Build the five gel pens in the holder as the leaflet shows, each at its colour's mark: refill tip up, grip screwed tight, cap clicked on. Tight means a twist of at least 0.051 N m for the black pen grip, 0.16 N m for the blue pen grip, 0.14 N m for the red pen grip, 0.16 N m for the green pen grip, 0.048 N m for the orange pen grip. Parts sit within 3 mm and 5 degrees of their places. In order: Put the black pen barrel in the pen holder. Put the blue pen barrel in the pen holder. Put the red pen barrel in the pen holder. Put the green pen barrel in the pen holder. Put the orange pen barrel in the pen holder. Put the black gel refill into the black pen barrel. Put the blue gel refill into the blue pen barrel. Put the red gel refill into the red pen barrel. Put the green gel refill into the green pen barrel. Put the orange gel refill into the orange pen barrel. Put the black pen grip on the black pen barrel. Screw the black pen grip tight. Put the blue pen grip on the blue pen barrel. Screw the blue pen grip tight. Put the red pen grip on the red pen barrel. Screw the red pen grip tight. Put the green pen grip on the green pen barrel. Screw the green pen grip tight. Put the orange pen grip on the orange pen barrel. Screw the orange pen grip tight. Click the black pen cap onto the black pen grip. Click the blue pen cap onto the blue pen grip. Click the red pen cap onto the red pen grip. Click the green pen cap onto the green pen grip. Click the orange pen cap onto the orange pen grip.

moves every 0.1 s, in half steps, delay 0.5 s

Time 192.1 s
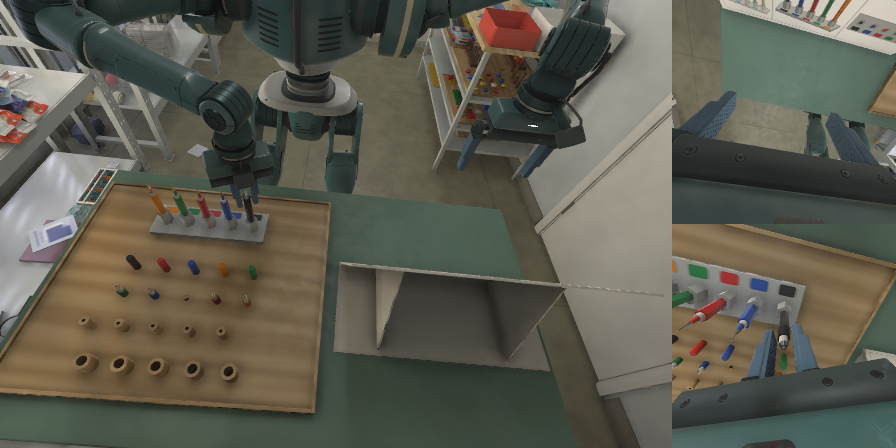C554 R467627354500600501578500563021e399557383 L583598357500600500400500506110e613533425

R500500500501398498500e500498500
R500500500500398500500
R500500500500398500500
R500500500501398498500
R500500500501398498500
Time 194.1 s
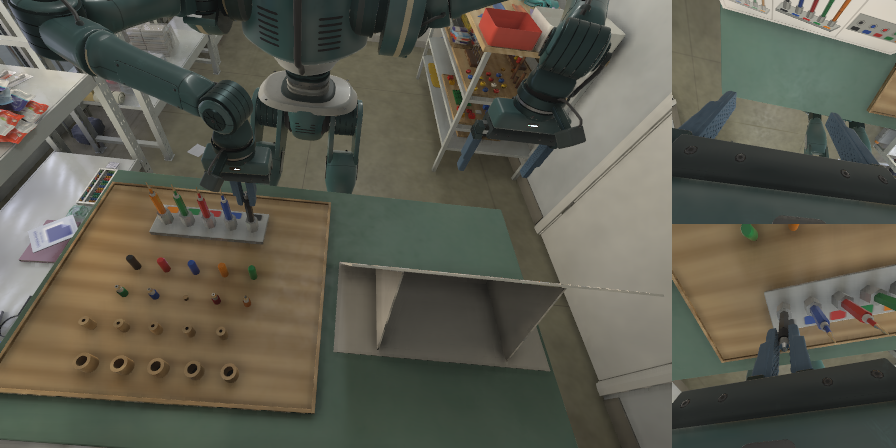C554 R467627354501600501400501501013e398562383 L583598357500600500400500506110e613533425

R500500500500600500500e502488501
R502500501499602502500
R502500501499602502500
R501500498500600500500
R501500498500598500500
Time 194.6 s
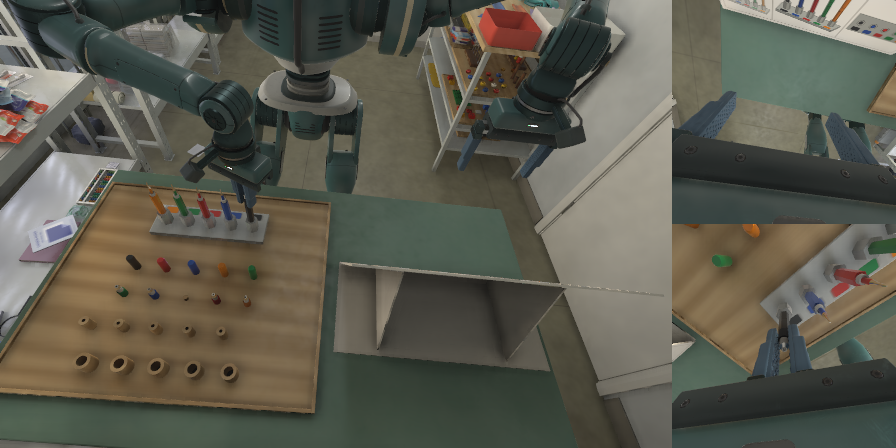C554 R467627354500600501422500562013e398561383 L583598357500600500400500506110e613532425

R500500500500600500500
R500500500500600500500
R500500500500600500500
R503500499499600502500e504486500
R503500499499600502500
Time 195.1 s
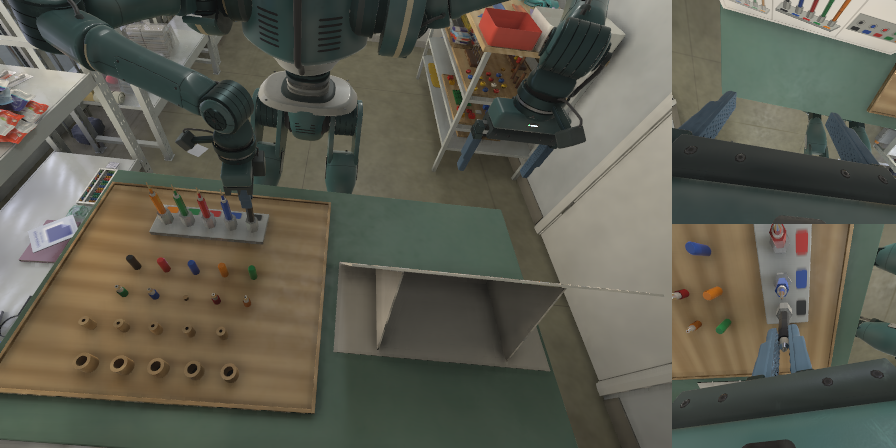C554 R467627354500600501515499599013e399559383 L583598357500600500400500506110e613533425

R501500498499600502500
R500500500498600499500
R500500500498602499500
R501500498500596500500
R501500498500586500500
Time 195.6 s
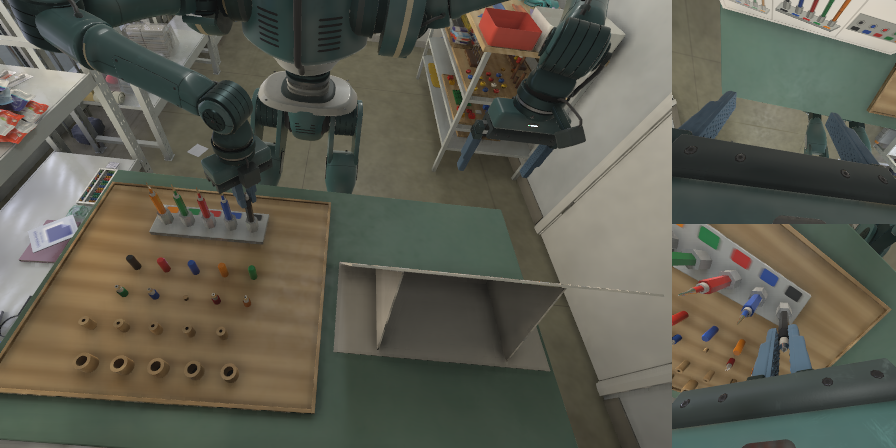C554 R467627354500600501585500553013e399557383 L583598357500600500400500506110e613533425

R501500498499572502500
R501500498500558500500
R501500498500542500500e502488501
R500500500500520500500
hold
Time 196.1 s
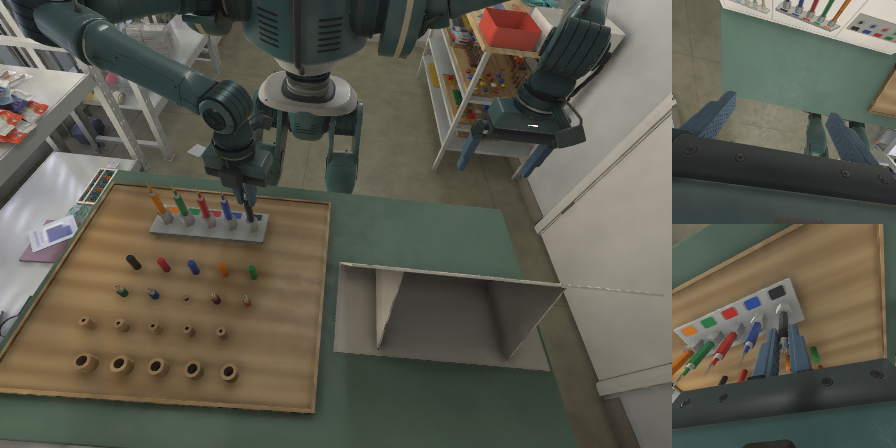C554 R467627354500600501593500463013e399556383 L583598357500600500400500506110e613533425

hold
hold
R501500498500478500500
R501500498500456500500
R501500498500466500500
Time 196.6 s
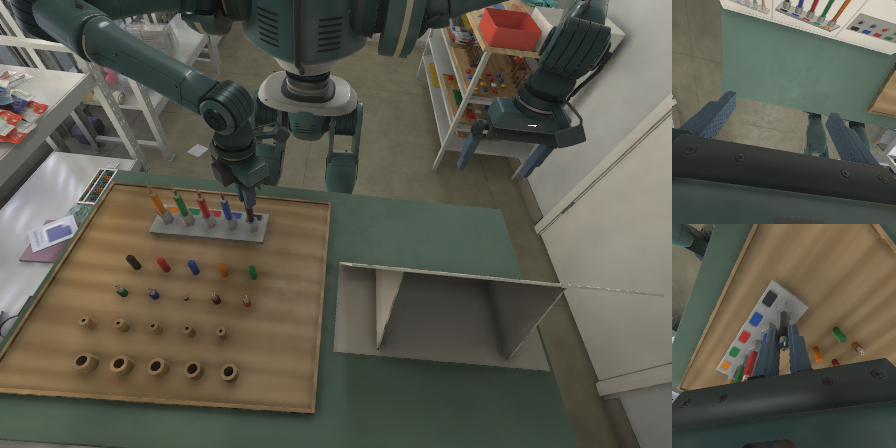C554 R467627354500600501572501431012e400554383 L583598357500600500400500506110e613533425

R500500500498488499514
R500500500498500499509
hold
hold
R500498500500492500500
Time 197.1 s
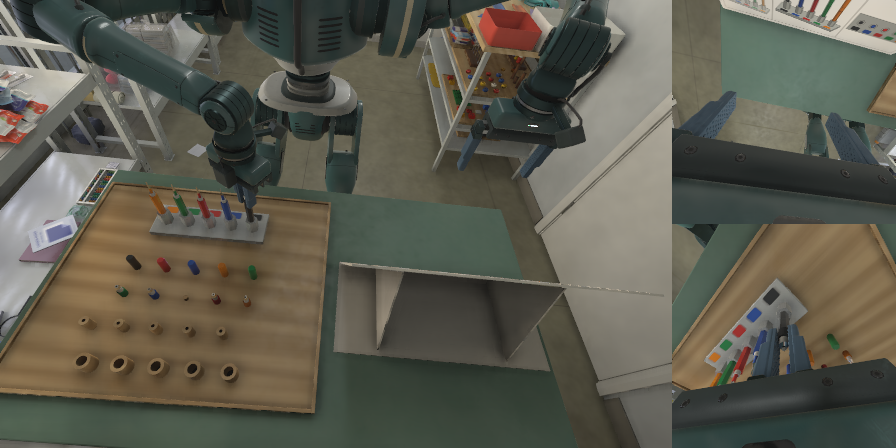C554 R467627354500600501585501448012e400555383 L583598357500600500400500506110e613533425

R500486500501454498500
R498470499501416498500
R492448494500398500500
R485438485500394500511
R464458462500396500500
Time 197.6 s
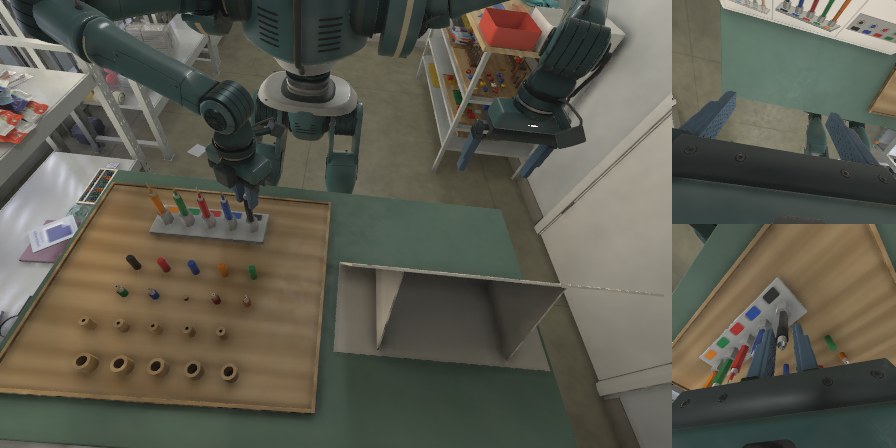C554 R467627354500600500586500450021e400555383 L583598357500600500400500506110e613533425

R442488442500400500500
R433502434500400500500
R431504433500398500500
R435506434500400500500e492510503
R435508434500400500500
